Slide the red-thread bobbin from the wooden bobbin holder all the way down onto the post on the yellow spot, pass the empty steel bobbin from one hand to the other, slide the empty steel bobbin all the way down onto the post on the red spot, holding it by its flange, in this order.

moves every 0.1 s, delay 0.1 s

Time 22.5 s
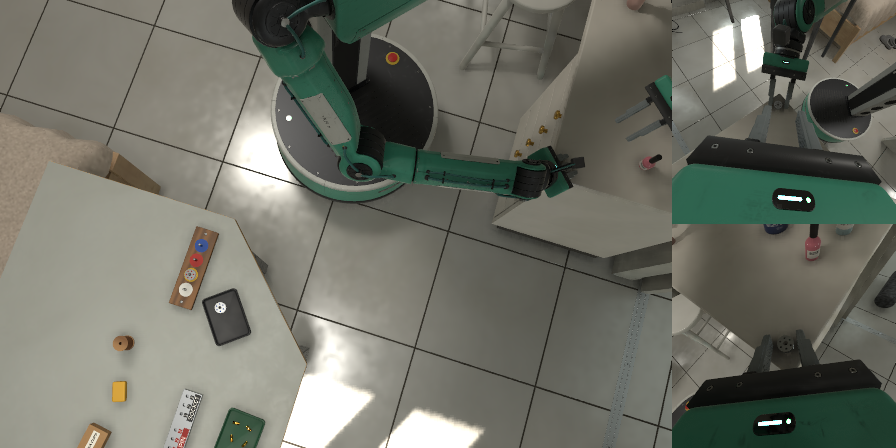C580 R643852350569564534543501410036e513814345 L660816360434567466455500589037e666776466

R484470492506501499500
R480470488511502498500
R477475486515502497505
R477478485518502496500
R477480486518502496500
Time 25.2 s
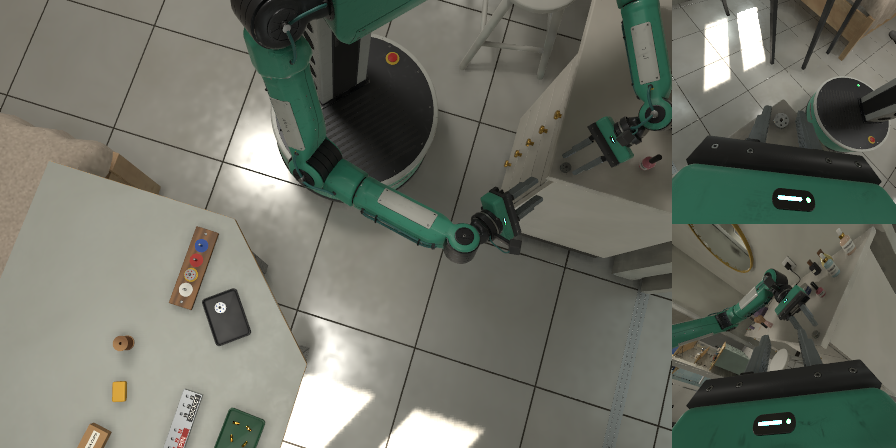C580 R611818327580512559539564434041e488822342 L641849349433567467455500589037e657793456

L499509500
L499504500
L498501500
hold
L499499501
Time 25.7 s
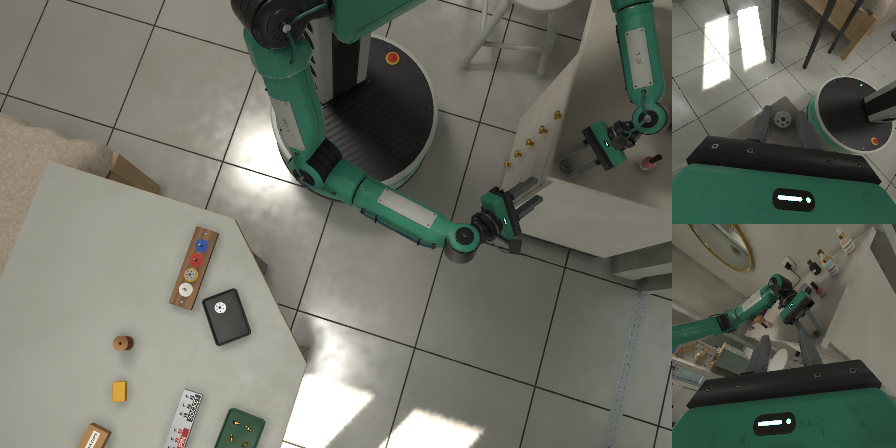C580 R611818327580512559539564434041e488822342 L641854349434567466454500589037e655795455

L499499501500500499483
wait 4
L499498500500500500495
hold
hold
L499499500
L499498500
L499493500
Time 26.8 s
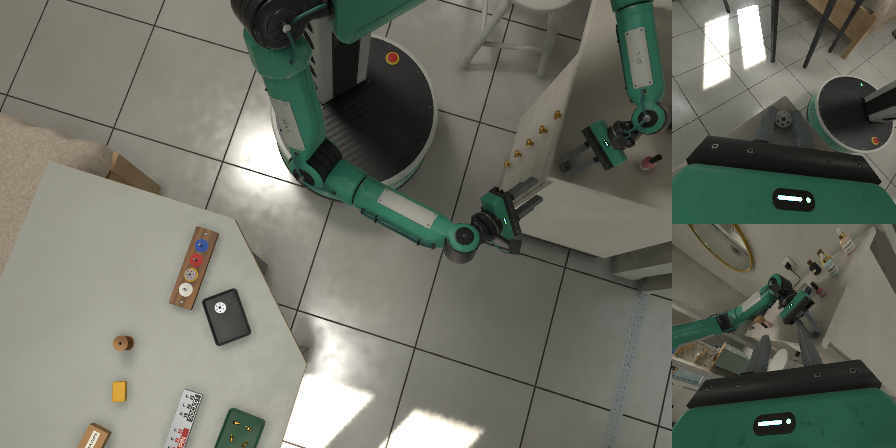C580 R611818327580512559539564434041e488822342 L641853349434567466454500589024e656794455

L499486501
L498474500498500501500
L496466498494500503500
L494464496489500505500
L492468494485500506500
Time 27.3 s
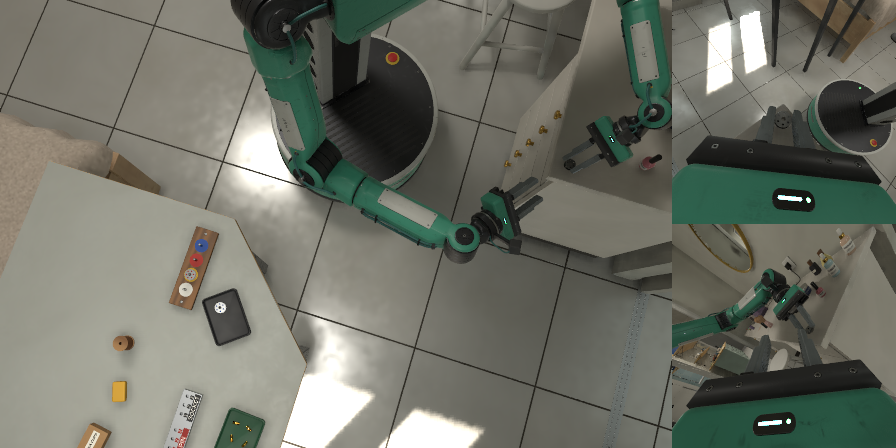C580 R611818327580512559539564434041e488822342 L640842348432563462454504589024e657792459

R499498500502500500500 L491472493483499507500
R500497499504500499500 L490475494482499507500
R502494499506501498500 L490477494482499508500
R503491499509501498500 L491477494483500508500
R504488498512501498500 L491477494483500507500
